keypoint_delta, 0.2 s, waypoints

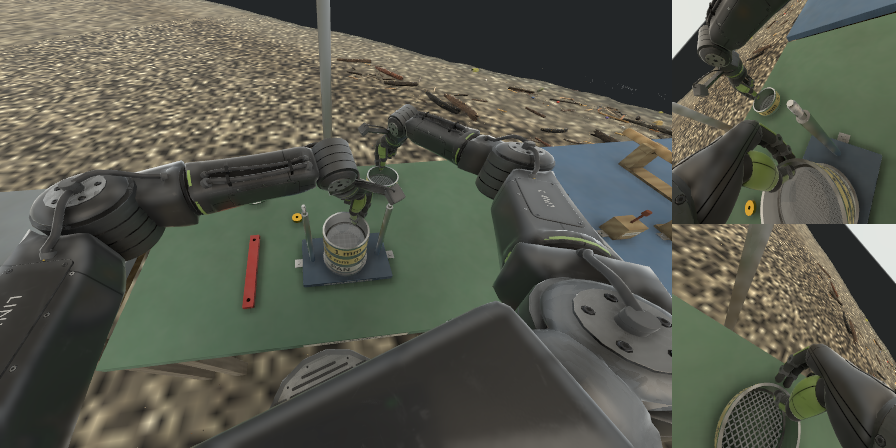R 158 506 655, 0 99 -11, -4 11 99, 9, tips 16 37 123, 23 61 125, 6 61 124, -10 40 65, -21 39 59. L 49 425 349, -5 99 -10, -49 -11 -86, 2, tips 16 -38 124, 25 -54 125, 7 -55 125, -10 -43 56, -22 -42 51. Base. Head -22 52. Camera 1291, 0 79 61, 100 0 0

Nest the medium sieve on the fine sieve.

R500512500500501504500500495t499497502i500498501m500498502r500500501l499500501 L500481499493500491505502511t500504500i501494500m500495500r500501502l500500500 B500500500 E501500
